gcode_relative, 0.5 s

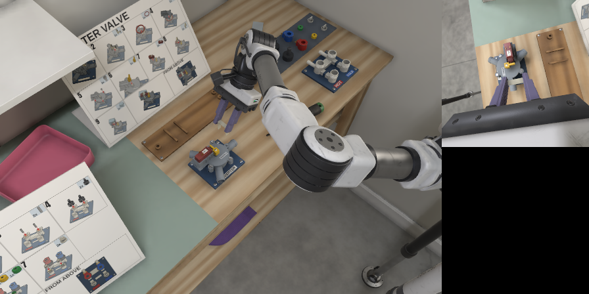R 715 202 125, -1 52 -86, 100 0 -1, 30. Base. Camera 299 631 931, 38 -39 -84, -71 -70 0

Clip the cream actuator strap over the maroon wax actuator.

G91 G1 X-6.0 Y67.8 Z1.2 A0.1 B-0.3 C-0.5 S1.3
